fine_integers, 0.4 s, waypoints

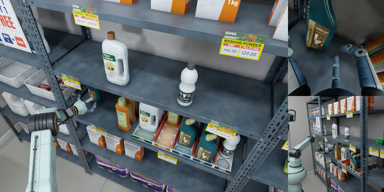R 709 331 103, 95 -19 -26, -19 -98 1, 89, tips 0 -115 124, 18 11 147, -18 11 147. Base. Camera -40 -375 1071, 66 30 -69, 41 -91 0
70852,33074,10310,23918,-2222,18287,8884,0,-11499,12450,1835,1058,14680,-1824,1059,14671,0,0,0

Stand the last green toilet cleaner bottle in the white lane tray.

76843,33761,10638,23930,-2171,18432,8867,0,-11505,12442,1799,1010,14676,-1787,1045,14657,3,-3,0
